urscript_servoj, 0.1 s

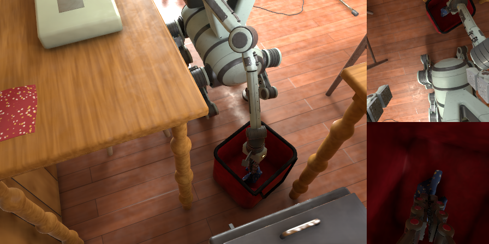R joints 65 -24 136 40 61 30 53, 626 -99 119, 15 3 -99, -91 -39 -15, 2. L joints 128 38 -86 107 -53 106 -105, 403 108 807, 0 0 -100, 0 -100 0, 116. Torso joints 11. Camera 1061 -516 1276, -55 16 -82, 33 94 -4
servoj([1.1415, -0.4131, 2.3725, 0.6916, 1.0725, 0.5240, 0.9250]) # right
rq_move(252) # right
servoj([2.2275, 0.6672, -1.5011, 1.8639, -0.9173, 1.8503, -1.8300]) # left
rq_move(0) # left
set_torso([0.011])

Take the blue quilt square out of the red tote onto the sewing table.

servoj([1.2167, -0.4099, 2.4513, 0.7078, 0.9170, 0.6226, 1.0382]) # right
rq_move(255) # right
servoj([2.2282, 0.6670, -1.5006, 1.8627, -0.9169, 1.8508, -1.8306]) # left
